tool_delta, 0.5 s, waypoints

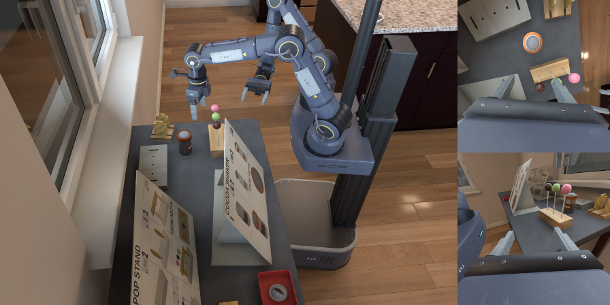R 114 960 1350, -30 17 -94, -95 0 31, 84. L -108 830 1104, 0 100 0, 30 0 95, 80. Base. Camera 1058, 0 69 72, 100 0 0

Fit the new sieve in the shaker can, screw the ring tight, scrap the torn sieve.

done
